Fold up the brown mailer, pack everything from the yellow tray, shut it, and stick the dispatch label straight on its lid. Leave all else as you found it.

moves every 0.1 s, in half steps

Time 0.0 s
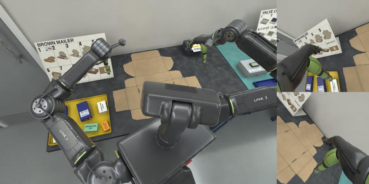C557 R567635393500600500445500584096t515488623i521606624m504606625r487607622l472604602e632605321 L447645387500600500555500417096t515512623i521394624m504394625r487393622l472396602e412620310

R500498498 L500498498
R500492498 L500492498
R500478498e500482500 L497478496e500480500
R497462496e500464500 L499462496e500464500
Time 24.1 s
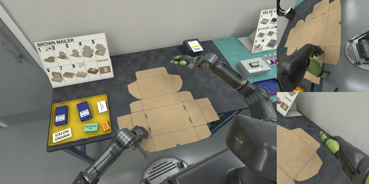C557 R556680412473596507454480586000t564596580i523581605m505584611r487578606l468569591e637658342 L495701301489598487434483427075t515498625i521408626m504408626r488407622l472408608e434664236

R431502576508498509500 L500514500
R429502576508498509500 L502510498
R431502576508500509500 L502506498
R433502574508500509500 L500504498
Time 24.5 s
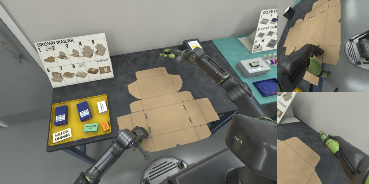C557 R541681429466594510454474585000t564596580i523581605m505584611r487578606l468569591e617658349 L496703301488598487434482427075t515498625i521408626m504409626r488407622l472408608e435665235

R437502571508500509500 L500506498m500499500
R447500557507500507500 L499508496
R473498531 L499508496m500499500
L499508496
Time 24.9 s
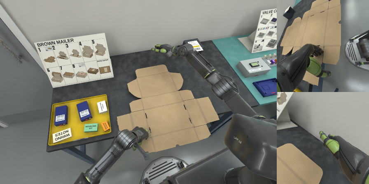C557 R530681442462592513455470584000t564596580i523581605m505584611r487578606l468569591e599652352 L495704301488599487434483427075t515498625i521408626m504408625r488407622l472408608e435666235

R504498499 Lm500499500
hold
hold
hold
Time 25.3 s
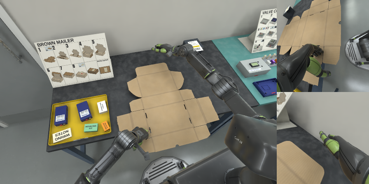C557 R530681442462592514455469584000t564596580i523581605m505584611r487578606l468569591e599652352 L495705301488599488434483427075t515498625i521408626m504408625r488407622l472408608e435666235

R500532498498500500500
R500566498 Lm500499501
R500584498498500498500
R500580498498500498500
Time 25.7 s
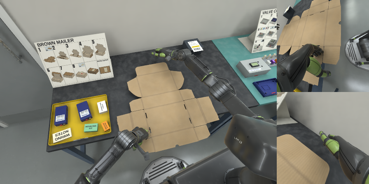C557 R530693442462592512455470584000t564596580i523581605m505584611r487578606l468569591e596655350 L495705301488599488434483427075t515498625i521408626m504408625r488407622l472408608e435666235

R501574494498498498500
R502564488498498498500
R506536475498500498500
R512510462497502496500e562536492
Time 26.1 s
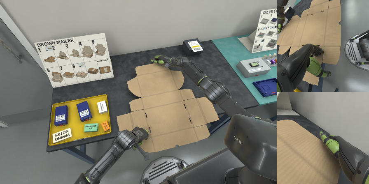C557 R530707440463593510454473585000t564596580i523581605m505584611r487578606l468569591e593659348 L495705301488599487434483427075t515498625i521408626m504408625r488407622l472408608e435666235

R515498457493502497500
R511492458489500496500
R507484470485500492500
R505478483478500487500
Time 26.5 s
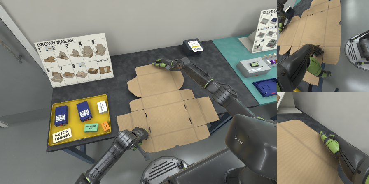C557 R532706431467594503454481587000t564596580i523581605m505584611r487578606l468569591e603662348 L496705301488599488434483427075t515498625i521408626m504408625r488407622l472408608e435666235

R504474489473500486500
R502474489475500486500 Lm501498501
R501482492484500490500
hold
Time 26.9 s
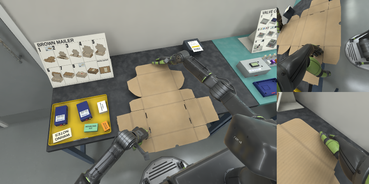C557 R533702429476596488453499588000t564596580i523581605m505584611r487578606l468569591e598655351 L495705301488599487434483427075t515498625i521408626m504408626r488407622l472408608e435666235

hold
hold
Lm500499500
hold
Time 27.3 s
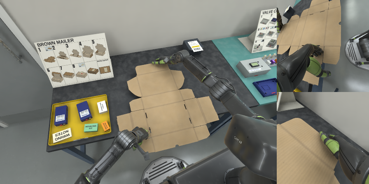C557 R533702429476596487453500588000t564596580i523581605m505584611r487578606l468569591e597655351 L495705301488599487434483427075t515498625i521408626m504408626r488407622l472408608e435666235

L502498498
L502490498
L500476500
L498458500500498500500
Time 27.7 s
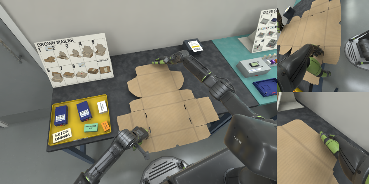C557 R533702429476596487453500588000t564596580i523581605m505584611r487578606l468569591e597655351 L495703301488598487434482427075t515498625i521408626m504407626r488407622l472408608e435665236

L485460517504492497500m500501500
L461478545507480495500
L442498568511470494500
L436508577515466491500
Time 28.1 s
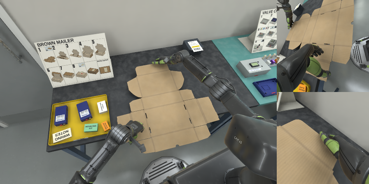C557 R533702429476596487453500588000t564596580i523581605m505584611r487578606l468569591e597655351 L488698310493599490444488418075t515498625i521408626m504408626r488407622l472408608e433663236

L437512575515468491500
L442514568513470494500
L459520549510478496500
L483528521
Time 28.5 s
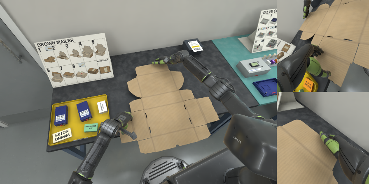C557 R533702429476596487453500588000t564596580i523581605m505584611r487578606l468569591e597655351 L476701325500600498462498408075t515498625i521408626m504408626r488407622l472408608e435665236

L496524503
L502512498
hold
hold
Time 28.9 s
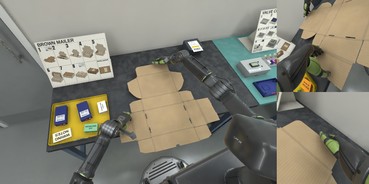C557 R533702429476596487453500588000t564596580i523581605m505584611r487578606l468569591e598655351 L476704325500600499463499407075t515498625i521408626m504408625r488407622l472408608e435666235

L502500498500498500500
Ri500499499
Lm499501500
L502502498
L502508498
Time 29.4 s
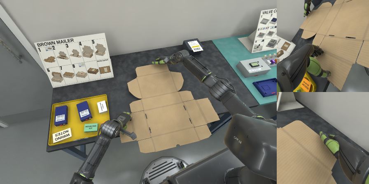C557 R533702429476596487453500588000t564596580i523580604m505584611r487578606l468569591e597655351 L476705325500600499463499407075t515498625i521408626m504408625r488407622l472408608e435666235

L502510498
L500512498
Ri500500501 L499512496
L499512496
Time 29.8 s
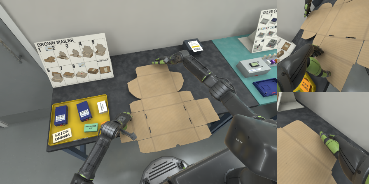C557 R533702429476596487453500588000t564596580i523580605m505584611r487578606l468569591e597655351 L476705326500600501463501407074t515498625i521408626m504409625r488407622l472408608e435666234

Lm500499501
hold
hold
R504458489500500498500 L499514496
R506416477 L499516496t500501499m500498501
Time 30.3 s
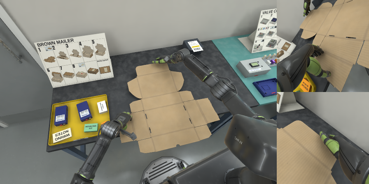C557 R533696428477596487453500588000t564596580i523580605m505584611r487578606l468569591e599654351 L476705326500600501463501407074t515498625i521409626m504410625r488407622l472408608e435666234

R507398468500500498500i501500499
R506404463e538474510 Lt499500499m500497501
R503406455498500498500e536472508
R500410449495500497500 Lm500497501
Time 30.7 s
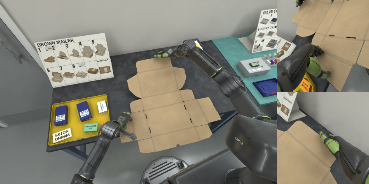C557 R534678420478597487453501588000t564596580i524582605m505584611r487578606l468569591e608649353 L476705326500600502463502407075t515499624i521409626m504409625r488407622l472408608e435666234

R501414443i500498500 L499518494m500496501
R502418437 Lt500499501
R503422433498498498500 Lm500496502
R504426428498494498500
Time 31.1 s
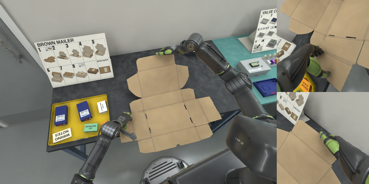C557 R535659405480597485453503588000t564596580i524581605m505584611r487578606l468569591e613645354 L476705326500600501464501407075t515498624i521408626m504409625r488407622l472407608e435666234

R508430424502484498500i499498500
R509434419506474497500 Li499499499
R513440417510464496500e530480499 Lm500495501
R514446413512458498500e534484496 Lm500495502
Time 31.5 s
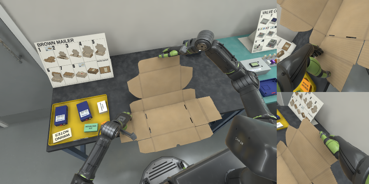C557 R537647390484598487439500579000t564596580i523580605m505584611r487578606l468569591e619641354 L476705326500600502464501407075t515498624i520408625m504409625r488407622l472407608e435666234

R515454408512456498500e532490495 Li500500501
R515462406512456500500 Li501501501m499494502
R514472402512456500500i501500499
R514480400512456502500
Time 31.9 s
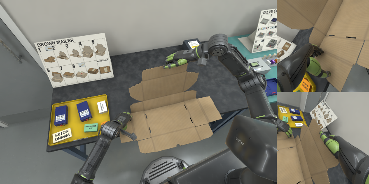C557 R541639367488599494415493552000t564596580i523580604m505584611r487578606l468569591e625640352 L476705326500600502464501407075t515498624i521408626m504409625r488407622l472407608e435666234

R514488398513456504500
R513494405511458504500 L499518496
R507500442506474501500i500501501 Lm499493502
R501500482500490500500
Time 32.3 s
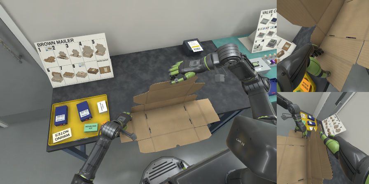C557 R544638351487599499405488529000t564596580i523580605m505584611r487578606l468569591e630642351 L476705326500600502464502407075t515498624i521408626m504409625r488407622l472407608e435666234

L499518496
R498500502
hold
hold
R498500502 Lm499492501
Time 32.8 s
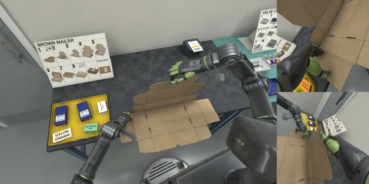C557 R544638351487599497405488529000t564596580i523581605m505584611r487578606l468569591e630642351 L476705326500600502464502407075t515498624i521408626m504409625r488407622l472407608e435666234

hold
hold
Lt500501500
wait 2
R498500502 Lt501501500
R494500503 L498518498m499492502 B498500499
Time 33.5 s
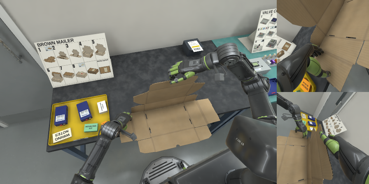C557 R543638352487599497405488529000t564596580i523581605m505584611r487578606l468569591e629642351 L476705326500600502464501407075t515498624i521408626m504409625r488407622l472407608e435666234

R491500506i500499500 L494518499 B496500497
R489498508500498500500 L490518500494498501500m499491502 B495500495
R487498510 L488518502 B494500494
R484500515502496500500 L487518504494498501500m499491501 B492500494
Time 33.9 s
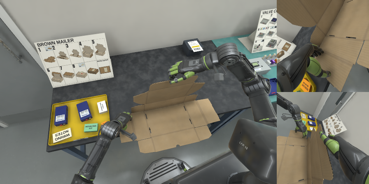C557 R543638352487599497405488529000t564596580i523580605m505584611r487578606l468569591e629642349 L476705326500600502463502407075t515498624i521408626m504409625r488407622l472407608e436666234

R481500517 L483518507494496501500m499490501 B490501493
R479498518500496500500 L481518507 B488501491
R475498518500496500500 L477518508494496501500t500501500 B487500489
R473500521500496500500 L475518510494494501500m499490501 B486500489
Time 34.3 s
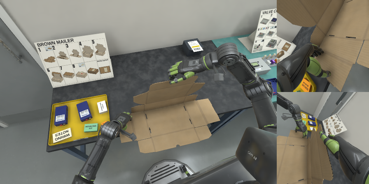C557 R543638352487599497405489529000t564596580i523580605m505584611r487578606l468569591e629642344 L476705326500600502463502407075t515498625i521408626m504408625r488407622l472407608e437666233

R472500525500496500500 L476518512494494501500 B486501489
R470500525500494500500 L476518512494494501500 B485501488
R468500526500494500500 L472518513494494501500 B484500487
R466500528502494502500i500501500 L472518513494494501500 B483500487
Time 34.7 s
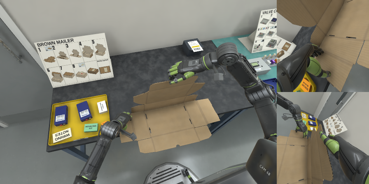C557 R543638352487599497405489529000t564596580i523580605m505584611r487578606l468569591e628641337 L476705326500600502463502407075t515498625i521408626m504409625r488407622l472407608e439665233

R468500528502496502500 L472518513494494501500t499501500 B484501487
R468500528500496500500 L472520513 B484501487
R466500528500494500500 L472520513494496501500m498490501 B483501487
R468500526500494500500 L472520513494494501500m498489501 B483501487
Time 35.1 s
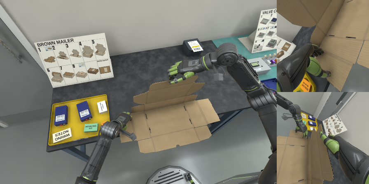C557 R543638352487599497405488529000t564596580i523581605m505584611r487578606l468569591e627640329 L476705326500600502463502407075t515498625i521408626m504408625r488407622l472407608e441665232

R469500523500494500500 L473520510494494501500 B485500487
R470500525 L473520510494494501500t500501499 B485500488
R474500527502496500500 L476520512 B486501489
R477500522502496500500 L477520510494496501500 B487501490
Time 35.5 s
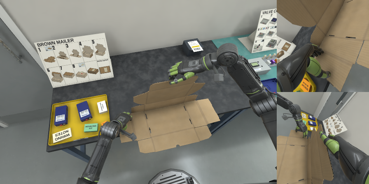C557 R543638352487599498405488529000t564596580i523581605m505584611r487578606l468569591e626638322 L476705326500600502463502407076t515499624i521408626m504408625r488407622l472407608e443664231

R477500520500496500500 L479520508494496501500 B488500490
R479500518500496500500i501499499 L481520507494496501500t500500501 B489500491
R484500515 L485518507494496501500t500500501 B491500493
R486500512500498500500 L489520506 B493500494
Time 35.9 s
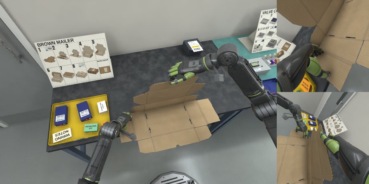C557 R543638352487599498405489529000t564596580i524581604m505584611r487578606l468569591e624636317 L476705326501600502463502407076t514498624i521408626m504407625r488407622l472407608e445664231

R490500512i500499500 L490520504494498503500 B494500495
R493500507 L494520501 B496500497
R497500505 L496520501m499490502
Lt501500500
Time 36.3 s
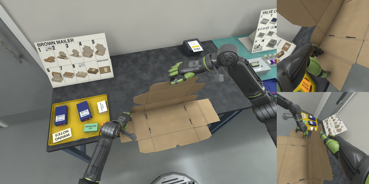C557 R543638352487599497405489529000t564596580i524580604m505584611r487578606l468569591e624635315 L476705326500600502463502407076t515498625i521408626m504408625r488407622l472407608e445664231

Ri499500501 Lt501498500m500497501
Lt500493500i500503500m500501500
R500498500 Lt500488500i500505500m500502500
Lt500489500
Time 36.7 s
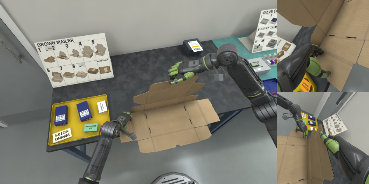C557 R543638352487599497405489530000t564596580i523580605m505584611r487578606l468569591e624635315 L476705326500600502463501407073t515497624i521409625m505409625r488407622l472407608e445664231

Lt500492500i499503500
Lt500496501i499502501m499500501
Lt500498501i499501501
Lt500499500
Ri501499500 Lt500501500i500500499m500499500
hold
R500500500i501500499e502498500 L499522494i500499500e504500499
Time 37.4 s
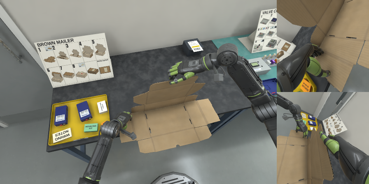C557 R543638352487599497405489530000t564596580i523580605m505584611r487578606l468569591e624635315 L476705326500600501463501407071t515496625i521410625m505410625r488407622l472407608e446664232

Re504494497 Le506494497
R500500498e508492497 L499522492t500501500e507488495
Re508490497 Le510484496
Re507488495 Le510482496
